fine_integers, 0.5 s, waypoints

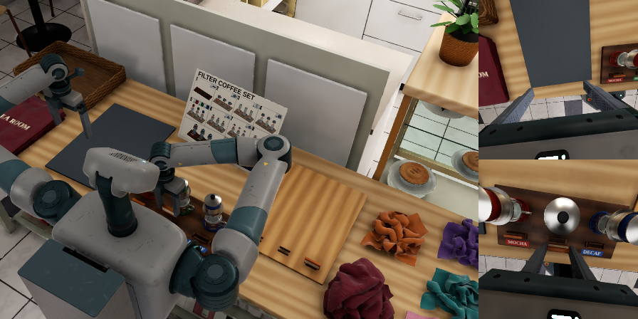R 366 115 102, 0 -1 -100, -6 -100 1, 55. L 423 544 235, 0 0 -100, 0 -100 0, 128. Base. Camera -388 -498 1381, 62 29 -73, 46 -89 3
36631,11487,10229,31319,-869,-55,5537,42251,54366,23535,31401,37,-32,12800,0,0,0

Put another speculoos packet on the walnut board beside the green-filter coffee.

36558,11983,6646,31385,-742,22,5248,42255,54328,23549,31399,34,-33,12800,-4,11,5
